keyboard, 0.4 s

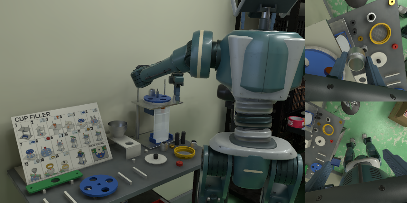R 454 31 1341, 0 100 0, 98 0 -19, 110. L 141 418 1569, 0 100 0, 11 0 -99, 38. Base. Camera 705, 1 27 96, 100 -3 0

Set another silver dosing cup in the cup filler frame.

L> a35 r47 w81 q1 x5
